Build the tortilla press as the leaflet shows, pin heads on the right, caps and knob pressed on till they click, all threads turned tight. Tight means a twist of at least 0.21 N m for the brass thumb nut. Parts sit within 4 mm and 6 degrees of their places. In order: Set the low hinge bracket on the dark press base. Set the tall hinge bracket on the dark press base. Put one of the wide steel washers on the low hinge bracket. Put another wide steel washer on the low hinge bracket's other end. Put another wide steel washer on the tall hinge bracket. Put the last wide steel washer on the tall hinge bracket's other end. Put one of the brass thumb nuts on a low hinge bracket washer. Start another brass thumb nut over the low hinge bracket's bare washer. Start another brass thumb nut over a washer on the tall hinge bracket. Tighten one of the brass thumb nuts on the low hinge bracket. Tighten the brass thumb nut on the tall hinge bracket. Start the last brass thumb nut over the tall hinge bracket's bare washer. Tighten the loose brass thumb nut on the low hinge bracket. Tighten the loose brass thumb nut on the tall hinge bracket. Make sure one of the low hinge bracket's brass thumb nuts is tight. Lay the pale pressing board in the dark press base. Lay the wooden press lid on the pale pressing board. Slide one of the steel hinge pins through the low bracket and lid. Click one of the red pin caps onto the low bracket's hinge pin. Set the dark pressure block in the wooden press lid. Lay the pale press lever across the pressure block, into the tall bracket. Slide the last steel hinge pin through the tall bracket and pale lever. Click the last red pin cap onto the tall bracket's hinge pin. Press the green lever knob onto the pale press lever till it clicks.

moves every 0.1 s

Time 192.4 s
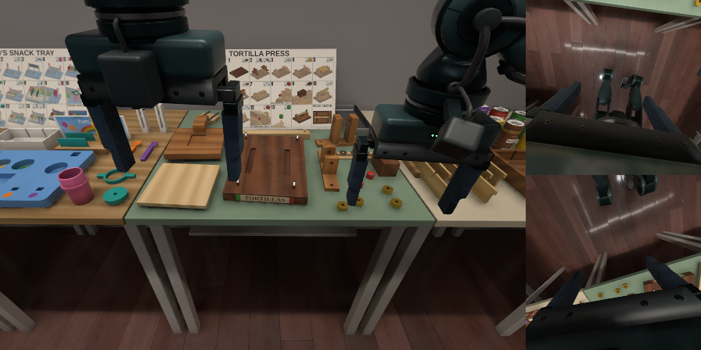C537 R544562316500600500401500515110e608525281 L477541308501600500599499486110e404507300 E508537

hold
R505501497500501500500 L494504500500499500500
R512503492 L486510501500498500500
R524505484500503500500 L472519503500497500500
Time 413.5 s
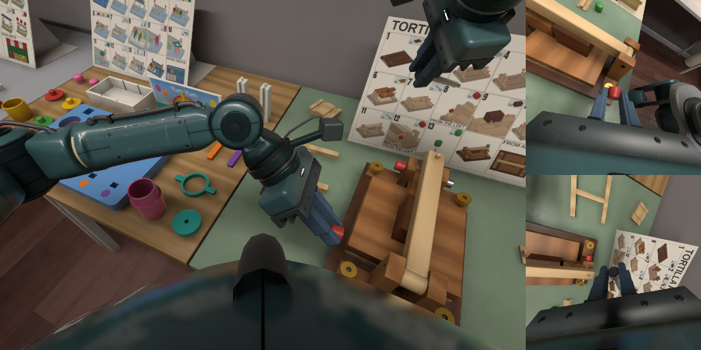C551 R562557345506592538502461592019e618523281 L528590293564567462463484409021e419565307 E500551

R512502459495537523500 L522507483513513491500
R512502459493537522500 L514503490505505496500
R512502459492537521500 L506501496501501499500
R512502459491537520500 L502500499
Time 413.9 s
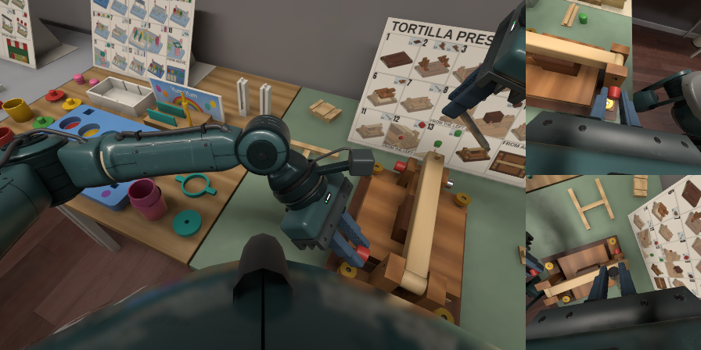C551 R568558326494595530562480576019e627527265 L535593288565566463451499413021e425567308 E500551

R512501459490538520500
R513501459489538519500
R513501459487537518500
R512501459486537517500
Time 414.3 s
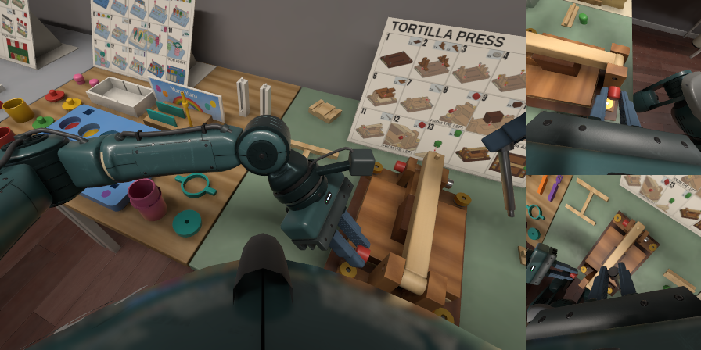C551 R573558308481596522594512530019e633533247 L535593288565566463451499413021e425568308 E500551

R512501459484538516500
R512501459483538515500e499518457
R513503459482537514500e496519458
R513506459481537513500e493520455
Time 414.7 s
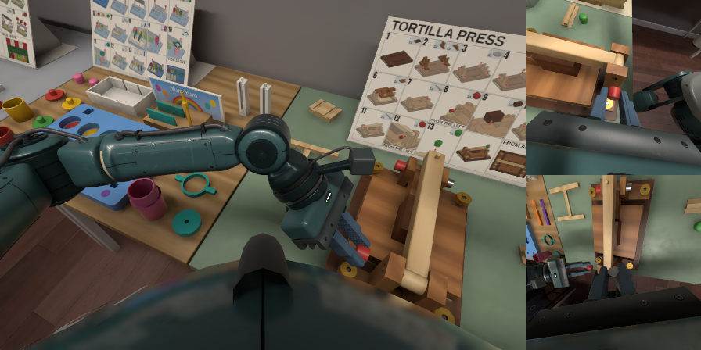C551 R578559290469594514589534470019e633541227 L535592288565566463451499413021e425567308 E500551

R512510460479537512500e489517456
R511514462478536511500e486515455
R511519464477536510500e482511453
R510524467476535509500e479500451
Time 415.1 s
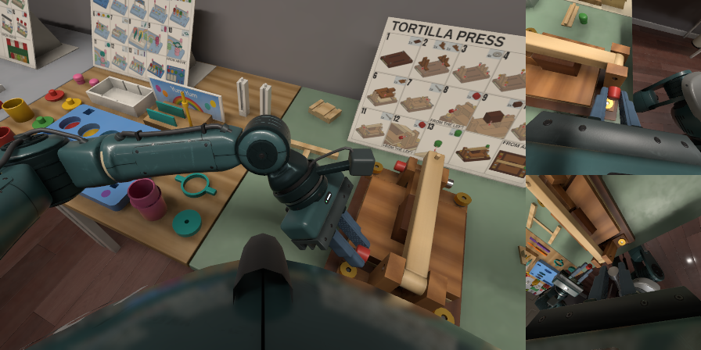C551 R582564275459591505558530424019e626548206 L535593288565566463451499413021e425567308 E500551

R508529472476534508500e478489457
R506532477475533507500e481486466
R505535482474533506500e486486478
R503538487473532505500e494484491
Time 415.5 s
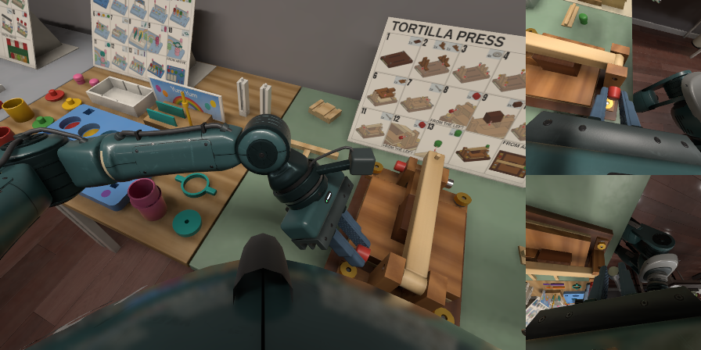C551 R586579262447584495501494400019e618543191 L535593288565566463451499413021e425567308 E500551

R501539492472530503500e502484501 Le500498501
R500537495473529502500e507488509
R498529499478523502500e509489513
R495521501484515501500e510495515
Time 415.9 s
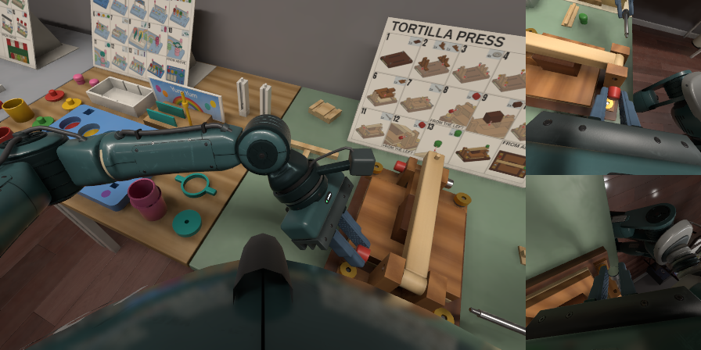C551 R586595259438578487462456418019e620537194 L535593288565566463451499413021e425567308 E500551

R492510504492508500500e506499510
R492503505
R494500503
hold
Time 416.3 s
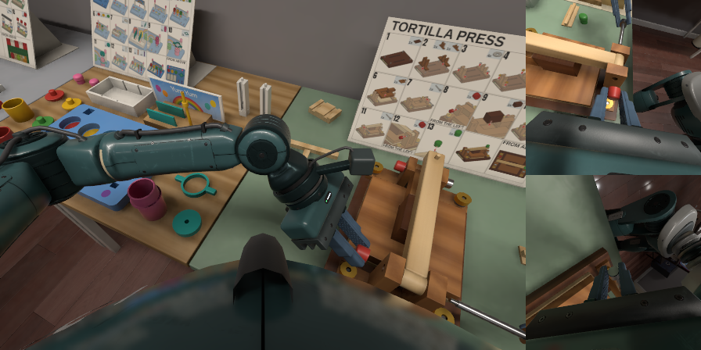C551 R583598261437577485457450425019e622536197 L535593288565566463451499413021e425567308 E500551

R500499500
hold
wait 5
R498499501
R496498501
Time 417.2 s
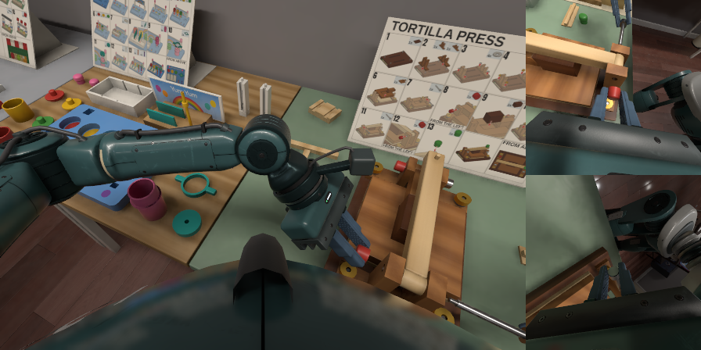C551 R582598261437577485457450425019e622536197 L535593288565566463451499413021e425567308 E500551

R496499501
R496499502
R495499502
R495500503
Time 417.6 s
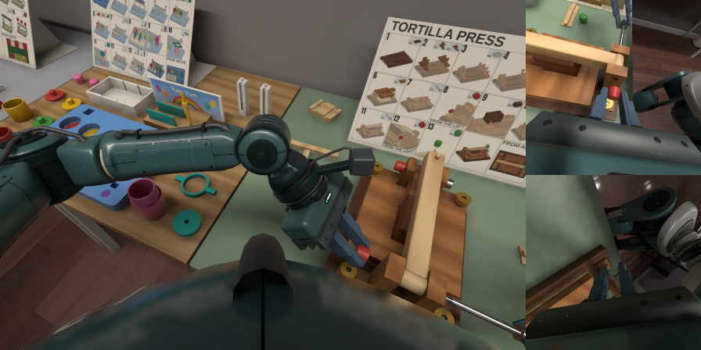C551 R580597262437577485457450425019e623536198 L535593288565566463451499413021e425567308 E500551

R494500503
R494500503
R494500504
R494500504
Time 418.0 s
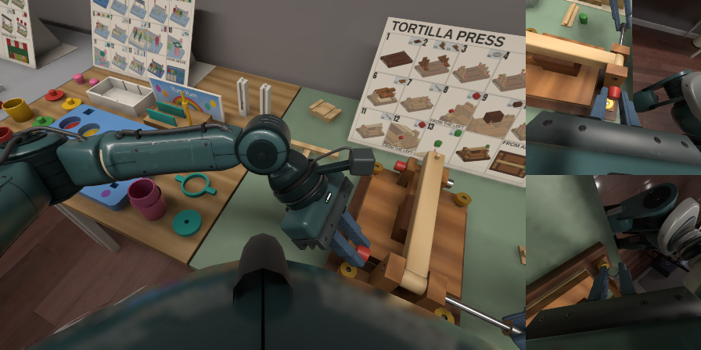C551 R578597263437577485457450425019e624536200 L535593288565566463451499413021e425567308 E500551

hold
hold
hold
hold
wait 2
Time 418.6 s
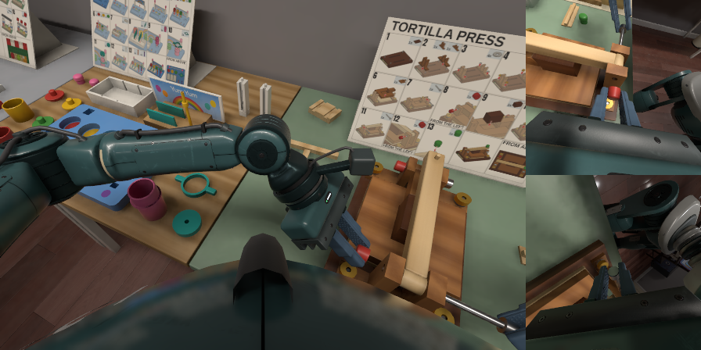C551 R577597264437577485457450425019e624536201 L535593288565566463451499413021e425567308 E500551

R495500503
R491500506
R491500505e504504507
R494500504
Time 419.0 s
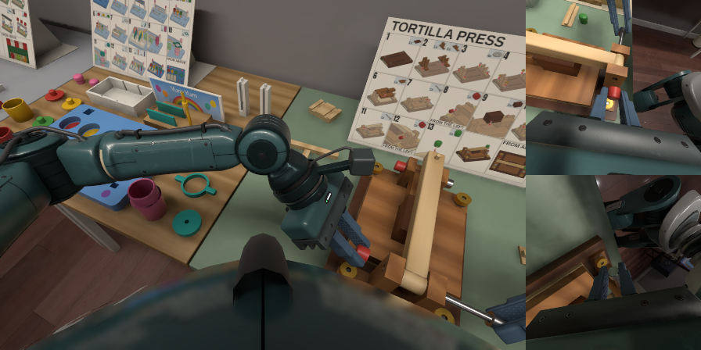C551 R574598266437577485457450425019e625537203 L535593288565566463451499413021e425567308 E500551

R494500503
R494500503
R496500502
hold
